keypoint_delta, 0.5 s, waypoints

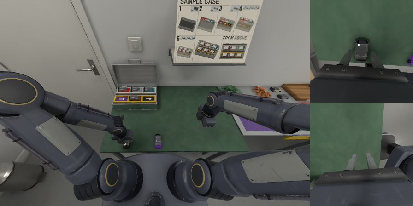R 262 549 272, 0 100 0, 0 0 -100, 30. L -185 670 217, 0 100 0, 100 0 1, 57. Base. Head 0 52. Camera 706, 0 79 61, 100 0 0

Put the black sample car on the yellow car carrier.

R500500500 L500512501 B500500500
